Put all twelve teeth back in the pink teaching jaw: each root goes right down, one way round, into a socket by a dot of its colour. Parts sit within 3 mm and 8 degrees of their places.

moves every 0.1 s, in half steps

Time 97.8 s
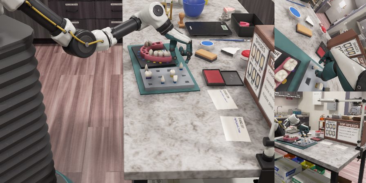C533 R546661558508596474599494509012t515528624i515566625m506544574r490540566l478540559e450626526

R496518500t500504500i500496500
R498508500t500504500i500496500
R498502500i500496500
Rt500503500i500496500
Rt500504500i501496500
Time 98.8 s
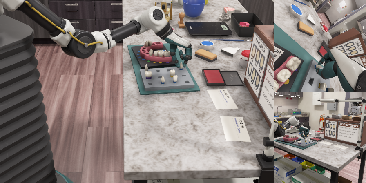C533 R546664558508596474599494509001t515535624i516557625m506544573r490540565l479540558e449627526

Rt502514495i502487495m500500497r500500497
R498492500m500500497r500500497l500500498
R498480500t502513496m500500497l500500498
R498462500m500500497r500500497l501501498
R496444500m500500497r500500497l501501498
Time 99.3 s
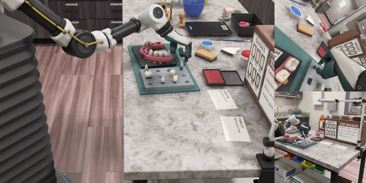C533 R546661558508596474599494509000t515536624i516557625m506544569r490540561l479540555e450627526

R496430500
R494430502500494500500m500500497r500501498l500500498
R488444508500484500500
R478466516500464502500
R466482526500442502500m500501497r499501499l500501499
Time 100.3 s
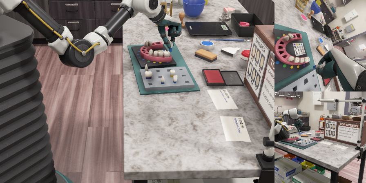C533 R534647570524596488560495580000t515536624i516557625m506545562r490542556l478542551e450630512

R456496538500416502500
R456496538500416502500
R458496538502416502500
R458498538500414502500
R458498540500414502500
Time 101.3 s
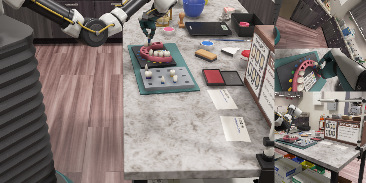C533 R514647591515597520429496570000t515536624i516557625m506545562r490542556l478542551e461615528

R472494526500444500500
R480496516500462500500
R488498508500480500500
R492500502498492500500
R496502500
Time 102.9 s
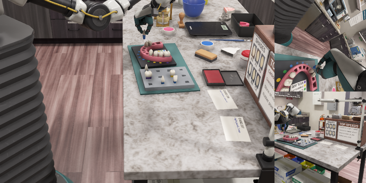C533 R509645596507597525408497539000t515536624i516557625m506545562r490542556l478542551e462607539

R496468494
R500478480500502500500
R504490458500504502500
R514496418500508502500
R520498384500512504500
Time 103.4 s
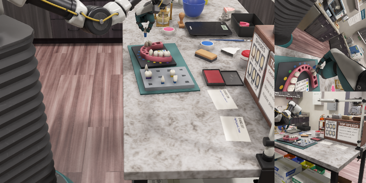C533 R511641588507597524409496542000t515536624i516557625m506545562r490542556l478542551e464609530

R524498360498514504500
R526496356498516504500
R524496362500514504500
R522496372500514504500
R518496394500512502500
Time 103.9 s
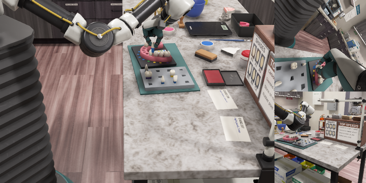C533 R517641555507597523415494552000t515536624i516557625m506545562r490542556l478542551e468609493

R512496422500508502500
R506496454
R502498476
hold
R498498498498502500500
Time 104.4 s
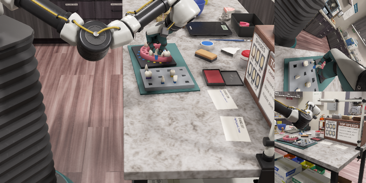C533 R519641540507597523418493556000t515536624i516557625m506545562r490542556l478542551e469604482

hold
hold
hold
B502502505
B508509519
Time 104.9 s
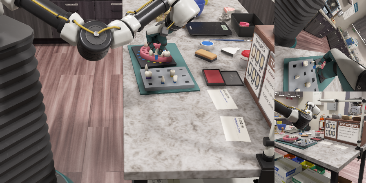C533 R519641541507597522418493556000t515536624i516557625m506545562r490542556l478542551e469604483

B516518537
B522526551
B525529558
B524529556
B520523546
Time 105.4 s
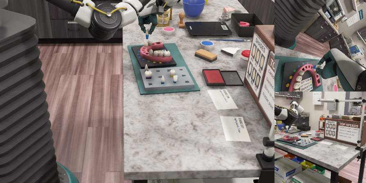C533 R511641591503597522408494540000t515536624i516557625m506545562r490542556l478542551e473605519

B513515530
hold
hold
hold
R498498502502500500500
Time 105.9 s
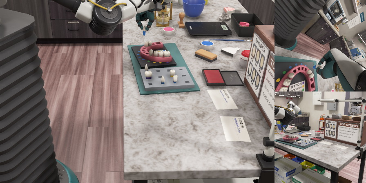C533 R509641595502597523407493536000t515536624i516557625m506545562r490542556l478542551e473604529

hold
hold
R494496506
hold
hold
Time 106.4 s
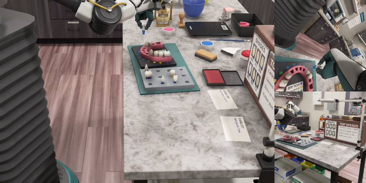C533 R509641598502597523407493536000t515536624i516557625m506545562r490542556l478542551e473604530

hold
R498498494
R498508494
R500518492
R500526494
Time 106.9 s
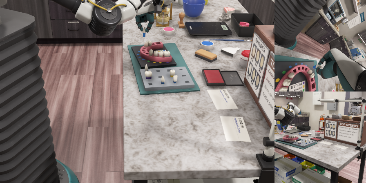C533 R509644596502597524407493536000t515536624i516557625m506545562r490542556l478542551e472605529

R498528494
R496520498
R498510498
R498502500500502500500
hold
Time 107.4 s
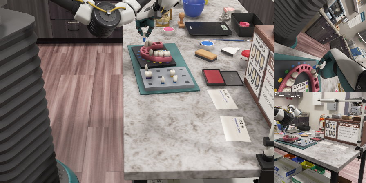C533 R509648596502597524407493537000t515536624i516557625m506545562r490542556l478542551e471607529

hold
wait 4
R496496502
hold
hold
hold
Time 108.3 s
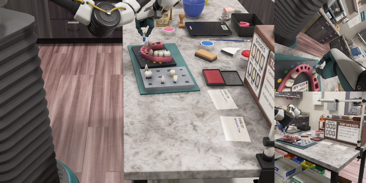C533 R509648596502597523407493537000t515536624i516557625m506545562r490542556l478542551e471607529

R498506500500496500500
R496516502
R496526502500496500500
R498530500498498498500
R496524500
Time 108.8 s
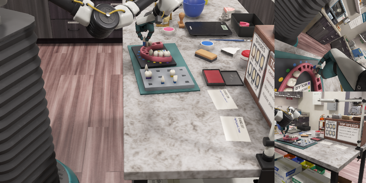C533 R509654596502597523406493535000t515536624i516557625m506545562r490542556l478542551e470609532

R496518498
R496512498
R498508500
R498502500
hold
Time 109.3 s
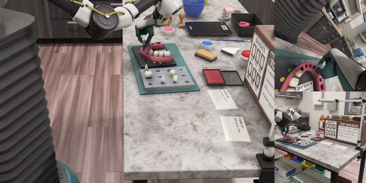C533 R509657596502597523406494535000t515536624i516557625m506545562r490542556l478542551e469610533

hold
R496502500t504520493i504481492m500500501r500501500
R496508500500502500500t504523491i504477490
R496516500i503476489
R498522498500502500500t505522491i500475488
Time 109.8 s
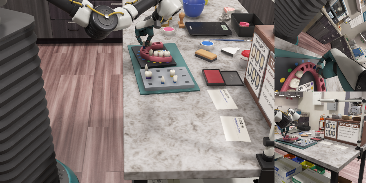C533 R509659596502597523407493535000t514537623i517557625m506545563r490543556l478542551e469611534

R498528498i502476489m500500499
R498528500
R496524500
R496518500t503523490
hold
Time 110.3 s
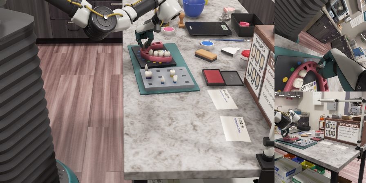C533 R509662596503597524407494536000t514537623i516558625m507545562r490543556l478542551e468612534

hold
R498508500500498502500t503517493i504481492
R498502500t501506498i501493498
R498498500498498502500t500499500i499501500
R496496498498498500500t499497500i497503500
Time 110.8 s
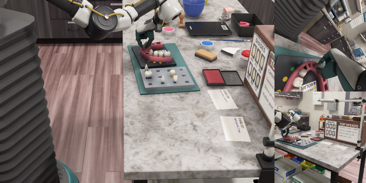C533 R509662596501597523406493534001t514536623i516560626m507545562r490543556l478542551e468612535

R496488498t500495500i499504499
R496476498t500491500i499507499m500499505r500499502l501498502
R496460498t501493501i499506500m500500505r500498506l500499503
R496450492502498500500m500500506r500499504l501498506
R498460468506492498500m500500503r500499503l500499503
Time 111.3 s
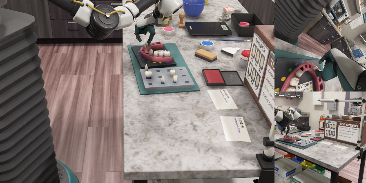C533 R509654595502597524406493533014t514527624i515567625m507545568r490541561l479540555e470609532

R500478438512484496500m500498505r500500502
R502492400518474496500i500499500m500498504l500500502
R502496370524466496500m500499504r500500502
R502498362526462498500r500500502
R504498368524464498500m500501502r500500502l500500502
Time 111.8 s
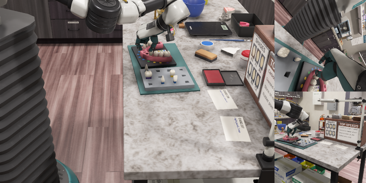C533 R510653567496591541400493506013t515527624i515567625m507543573r490541564l479540558e473593507

R502498394520470500500r500500502
R500502420516478500500
R498508450510486502500r500499501l500499501
R498510474504492502500
R496510492
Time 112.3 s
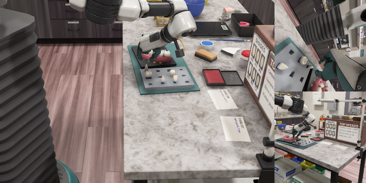C533 R510655552489586550401493491013t515527624i515566625m507544574r490540566l478539560e474584502

R496506498
R496502500
hold
hold
hold
R496506500
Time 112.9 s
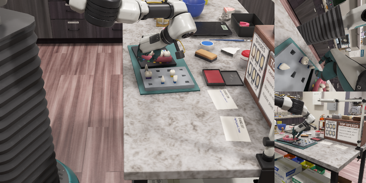C533 R511656552489586549401493491013t515527624i515566625m507544574r490540566l478539560e473586502

R496516502
R496526502
R496530502498500498500t500505500i500495500
R496524502
R496514502t500505500i500494500
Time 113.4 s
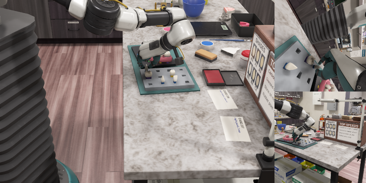C533 R510663552490587549401493491007t515531624i515562626m507544574r490540566l478539560e472593505

R498508500t501505500i501494500
Rt500504500i501494500
R496498500t500504500i501494500
R496498500t500502499i500497499
Rt501507497i501492497m500500499r500500499l501500499
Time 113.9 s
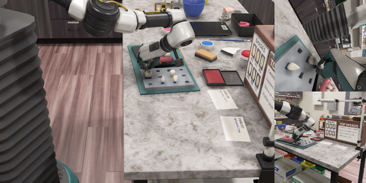C533 R511664552490587549401494491002t515534625i516558626m507544574r490540566l478539560e472595506

Rt502513496i502488495m500500497r500500497l501500497
Rt502515495i503486494
Ri502487495m500500497r500500497
Rm500500497r500500497l501501497
R496494500m500500497
R496492500m500500497r500500497
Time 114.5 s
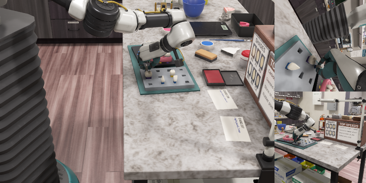C533 R511664552490587549401494491000t515535624i516557625m507544569r491540561l479540555e472595505

R496480500m500500497r500500497l500500498
R496464500
R496444500m500500497r499501498l500500498
R496430500
R496430510m500500497r499501499l500501499
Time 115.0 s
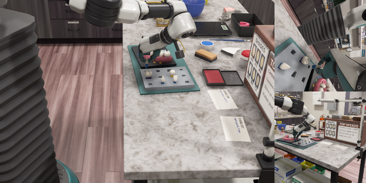C533 R511655552490587549401494491000t515536624i516557625m507544565r490540558l479540553e474584502

R494444528500502500500
R490464560500506500500m500501498r500501499l500501499
R488482594500508500500
R486494618502510500500
R488498630502510500500r500502499l500501499
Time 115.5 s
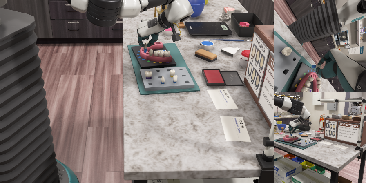C533 R510647566492587549400494495000t515536624i516557625m507545563r490541557l478541552e474589506

R488498616500510500500
R490496594500508498500
R494496560
R494498532
R496500510500502500500
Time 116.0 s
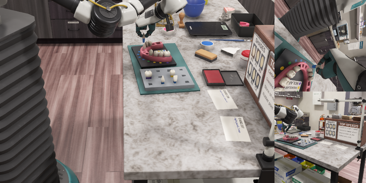C533 R508647591495587549400494501001t515536624i516557625m507545563r490543556l478542551e473603522

R496504502
R498504500
hold
hold
R496496500
hold
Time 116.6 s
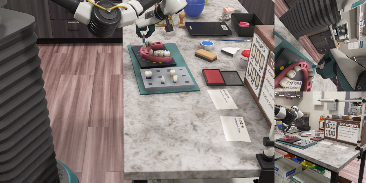C533 R508648591496587549400494502001t515536624i516557625m507545563r490543556l478542551e472604523

hold
R498506500500502500500
R498516500498504500500
R496526500498504500500
R496528500
